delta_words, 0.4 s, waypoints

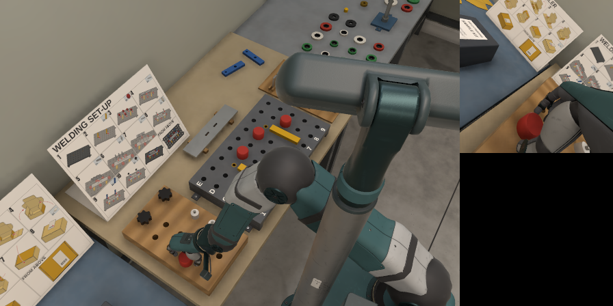R -123 1165 501, 0 100 0, -91 0 42, 34, tips 15 13 124, 15 80 125, 6 44 74. Base. Camera 2050, 0 80 60, 100 0 0

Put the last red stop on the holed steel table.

R right 0 tipaway 0 close 11t500508500i500491500m500500500 B500500500
